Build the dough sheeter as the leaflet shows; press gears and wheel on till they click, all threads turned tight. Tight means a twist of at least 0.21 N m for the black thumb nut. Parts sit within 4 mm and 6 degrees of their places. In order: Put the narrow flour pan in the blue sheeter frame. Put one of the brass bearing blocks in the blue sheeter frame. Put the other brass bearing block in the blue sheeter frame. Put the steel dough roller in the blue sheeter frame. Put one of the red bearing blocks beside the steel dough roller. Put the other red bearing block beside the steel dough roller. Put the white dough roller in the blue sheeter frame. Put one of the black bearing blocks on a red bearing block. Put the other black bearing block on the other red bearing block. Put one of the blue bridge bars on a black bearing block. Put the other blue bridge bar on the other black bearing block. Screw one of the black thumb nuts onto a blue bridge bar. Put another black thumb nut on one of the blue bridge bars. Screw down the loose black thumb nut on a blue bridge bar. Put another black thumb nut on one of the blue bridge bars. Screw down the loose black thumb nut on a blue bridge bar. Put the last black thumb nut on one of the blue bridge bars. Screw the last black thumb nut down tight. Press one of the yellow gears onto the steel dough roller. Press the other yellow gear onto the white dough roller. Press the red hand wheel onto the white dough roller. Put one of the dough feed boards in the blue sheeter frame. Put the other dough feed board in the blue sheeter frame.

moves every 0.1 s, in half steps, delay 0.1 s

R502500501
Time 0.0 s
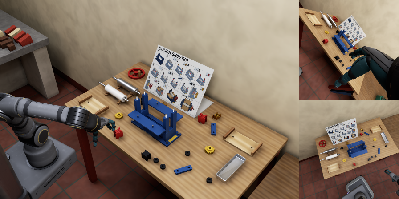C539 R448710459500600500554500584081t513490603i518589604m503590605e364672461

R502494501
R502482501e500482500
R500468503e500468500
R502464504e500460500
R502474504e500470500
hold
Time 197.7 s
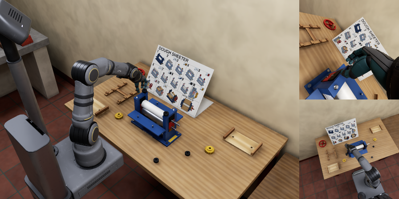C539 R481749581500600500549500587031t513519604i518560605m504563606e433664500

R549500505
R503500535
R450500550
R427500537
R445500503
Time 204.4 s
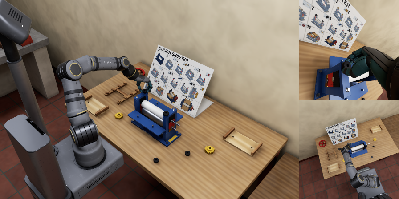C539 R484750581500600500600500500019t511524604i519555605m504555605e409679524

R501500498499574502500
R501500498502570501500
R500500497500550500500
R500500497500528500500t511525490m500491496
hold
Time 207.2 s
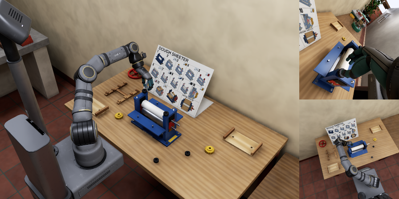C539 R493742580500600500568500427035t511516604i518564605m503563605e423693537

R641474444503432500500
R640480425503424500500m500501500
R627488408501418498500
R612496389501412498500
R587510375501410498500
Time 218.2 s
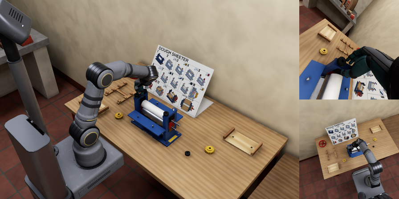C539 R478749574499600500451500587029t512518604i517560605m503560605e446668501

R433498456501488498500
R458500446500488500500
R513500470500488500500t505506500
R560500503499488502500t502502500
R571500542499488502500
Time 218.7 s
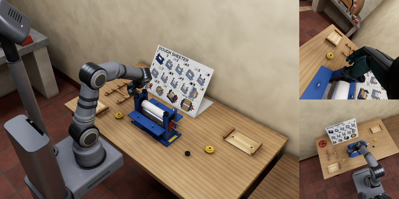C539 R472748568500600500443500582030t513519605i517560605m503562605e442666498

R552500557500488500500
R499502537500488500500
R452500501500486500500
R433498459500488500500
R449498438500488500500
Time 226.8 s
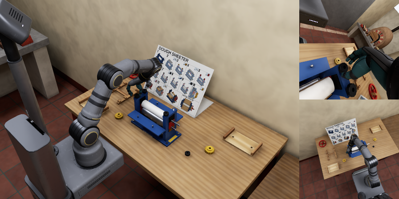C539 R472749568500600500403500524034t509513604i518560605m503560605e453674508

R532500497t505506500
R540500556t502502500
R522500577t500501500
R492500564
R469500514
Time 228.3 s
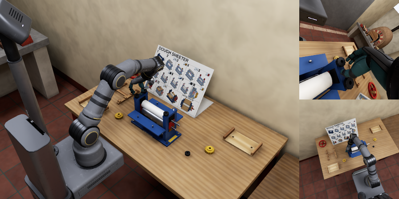C539 R473750575500600499403500524029t513519604i518560605m503560605e455678512

R490498417
R516498447t507504500
R536498502t507506500
R538500556t502502500
R518502582
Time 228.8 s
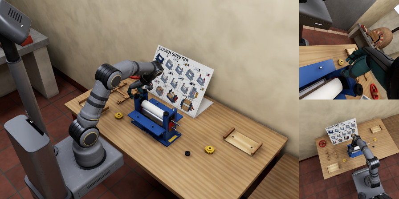C539 R475749568500600500403500524030t513519605i518560605m504563606e455676509

R498500556t499500500
R486500502
R485498463
R492498461
hold
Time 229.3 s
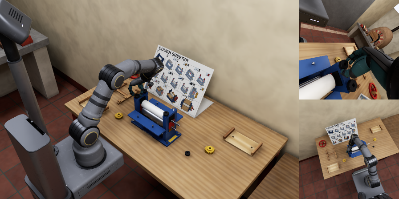C539 R474749571500600500403500525029t512518605i518560605m503560605e455677510

R499500494
hold
hold
R502500501t500503500i500497500m500497500
R503502502t500505500i500494500m500495500
Rm500495500
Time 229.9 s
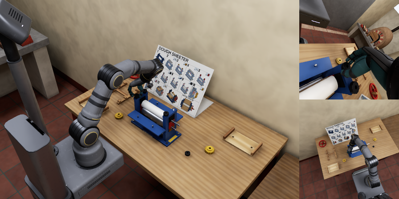C539 R474750570500600500403500524026t513520605i518558606m503558605e455676510

R502502501t500499500i500494500m500495500
Rt500499500i500499500m500495500
R500500500502504501500t500502499i500498499m500499499
R503500500500522500500t501514497i499493498m500498499
R503502500500540500500t502524493i499486496m500495498
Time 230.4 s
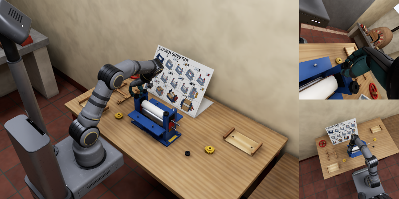C539 R474750571500600500404500527022t513520605i518555605m503554605e454676510

R503500500500556500500t503529489i499482493m500492496
R502500501500560500500t503527490m500491496
R502500501500564500500t504527490i499482493m501490496
R502500501500564500500t505527490
R502500501500564500500t507527490
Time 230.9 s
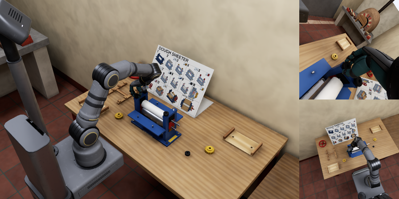C539 R474750570500600500423500564019t509523604i520553605m503555605e449670503

R503500502500564500500
R504500501500562500500
R504500501500560500500t510527490
R503500500500544500500
Rt511527489
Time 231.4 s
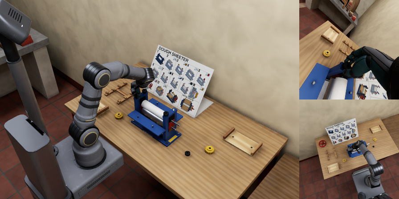C539 R474750571499600500457500590018t508523604i520552605m504555605e442666498

hold
hold
Rt512527489i496483493
hold
R503500500500510500500
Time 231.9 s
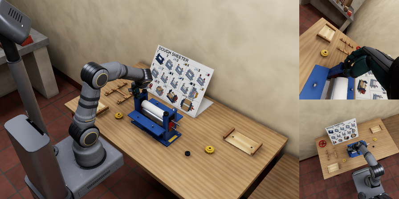C539 R474750571499600500460500591019t510523604i519554605m504555605e441666497

R504500501500528500500t512527489m500489496
R503500500500546500500
R503500500500554500500
R503500500500558500500
R504500498500558500500
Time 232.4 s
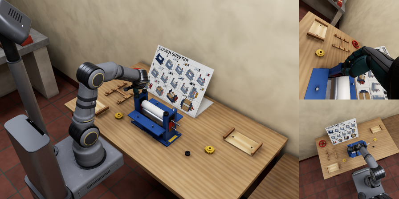C539 R474750571499600500486500599019t514523604i518554605m502554605e437664494

R504500498500558500500
R504500498500558500500
R504500498500548500500t507527489m501491496
R504498498500532500500
hold
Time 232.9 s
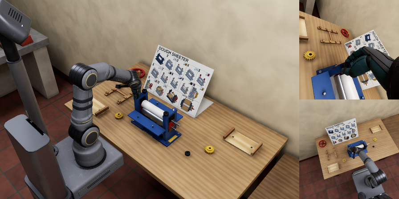C539 R474750571500600500522500598019t513523604i518554605m502554605e432662491

hold
hold
hold
R504500495500516500500
R504500495498530499500
R504500495498542499500
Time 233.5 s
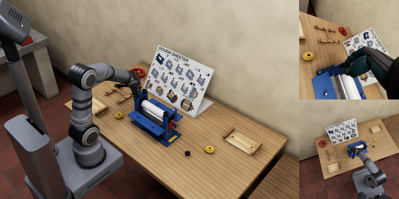C539 R474750571500600500528500596019t513523604i518554605m502555605e431662490

R505500496500544500500
R505500496500534500500
hold
hold
Rt508526490m502489496
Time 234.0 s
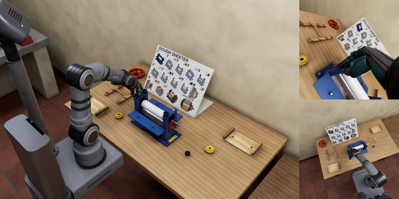C539 R474750571500600500548500588019t512523604i518554605m502555605e429662490

hold
hold
R501500498500500500500
hold
hold
hold
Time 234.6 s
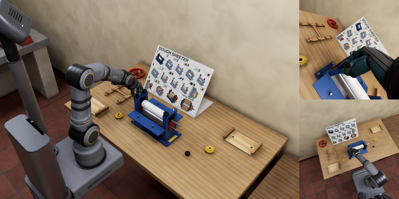C539 R474750571500600501549499587020t513523604i517555605m504554605e429662490

R501500498500500500500
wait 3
Rt505520494i500486496m500493497
R501498498t502506499i500496499m500498499
R501498496499502502500t500499500i500501500m500501500
Rt500499500i499501500m500501500
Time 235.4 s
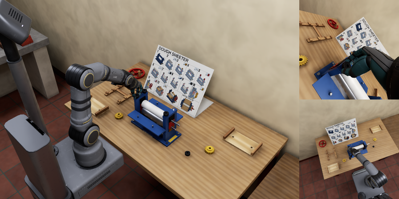C539 R474750571500600501548499588021t512522605i517555606m503555606e429662490

Rt500498500i499501500m500502500
Rt500497500i500501500m500502500
Rt501494499i500505499m500505499
Rt501494500i501507499m500508499
Ri501507499m500506500
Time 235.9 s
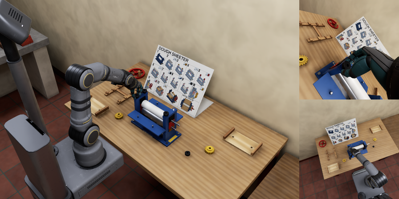C539 R474750570500600500549500587030t513518604i517560606m503560605e429662490

Rt500498500i501503500m500503500
R503494500
R503478500i500499500m500499500
R505462496t500499500m500501500
R515460487m500501500
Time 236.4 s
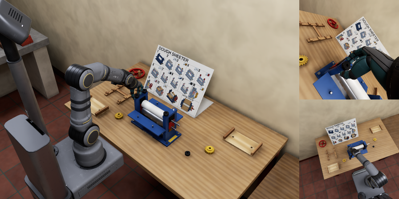C539 R474748571500600500549500587037t513515604i518564605m503564605e428661488

R532468471500504500500
R560476445500508500500
R585476419500512500500
R605476399500516500500m500499500
R613478388500520500500
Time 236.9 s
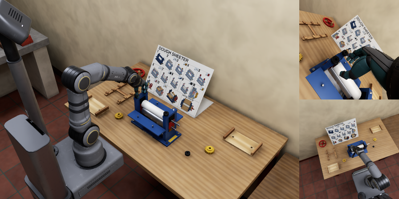C539 R484742561500600501553500585038t513514604i518564605m503565605e426661483

R617484383500522500500
R616492380500524500500
R615510379497526500500
R611532384497526500500
R608558391498528499500
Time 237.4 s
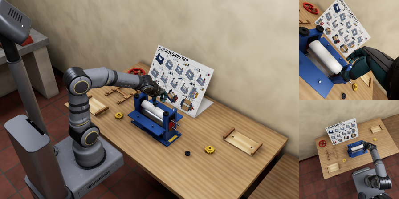C539 R508740537500600501566500575038t513514604i518564605m503564605e430661484

R603582400500528500500
R597604413500526500500
R589618422498526499500
R578632434498524499500
R568638444498522499500
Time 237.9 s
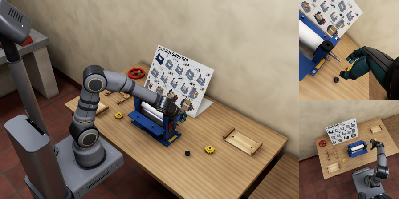C539 R529759517499600501579500561038t513514604i518564605m503564605e450667492

R551638459500518500500
R537630471500514500500
R519606485501510498500
R509578494
R503544500
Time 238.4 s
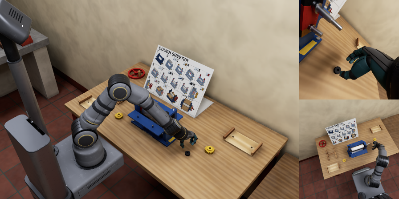C539 R538785509499600501586500551038t513514604i518564605m503564605e468679491

R502520501
hold
hold
hold
R500516503497500500500
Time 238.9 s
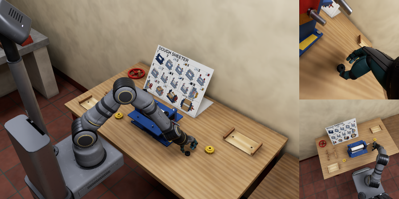C539 R538789509500600501586500551038t513514604i518564605m503564605e469681491

R500530503
R500542503
R502538501t500503500i500498500m500497500
R499526502t500505500i500496500m500495500
Ri500496500m500495500
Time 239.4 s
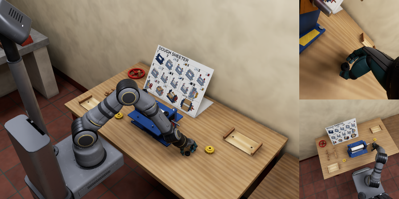C539 R538796510500600500586501551034t513516604i518563605m503562605e473685494

Rt500504500i500496500m500495500
R500500500t500504500i500496500m500495500
R503500500t500504500i500496500m500495500
Rt500504500i500496500m500495500
Rt500501500i500496500m500497500
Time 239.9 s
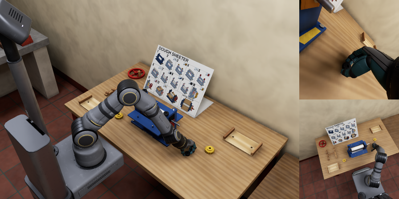C539 R538797510500600500586500551023t513521605i518557605m503556606e473685494

R500500500t500499500i500496500m500500499
Ri500496500m500501499
hold
Rt500507499m500497500
R500498500t501512497i500496498m500495499
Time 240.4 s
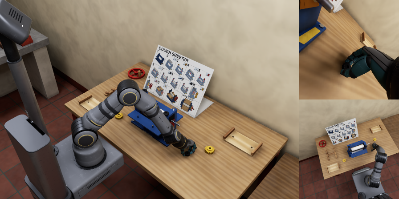C539 R538797510500600500586500551023t513519605i518553605m503555605e473685494

Rt500509499i500498499m500497500
hold
R500486500t500508498i500496499m500497499
R502462501t500509498i500495499m500496499
R500430510m501495498
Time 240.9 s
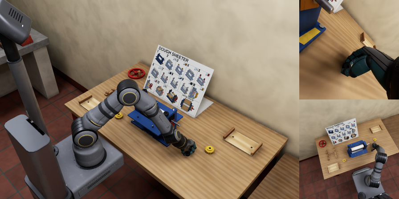C539 R538795510500600500586500551020t513522604i518554605m503555606e472684493

R498400526t500510497i499493498m501494498
R496380545
R496366558t500511497
R496362565
R494358568
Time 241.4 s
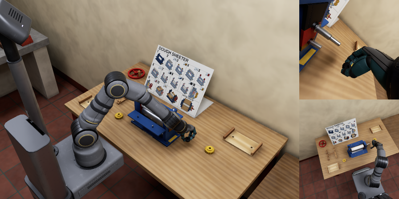C539 R538771518500600500586500551020t513522604i517553605m504554605e458672495

R487362570t501512497
R473372575t501513497i500493498m500494498
R455394582t501514497
R439426587i500492498
R434458583m500493498
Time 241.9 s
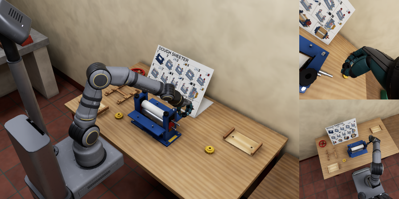C539 R531746534500600500586500551019t513522604i518553605m503554605e442666498

R440484572
R456502552
R474516531
R488522513
R496518505
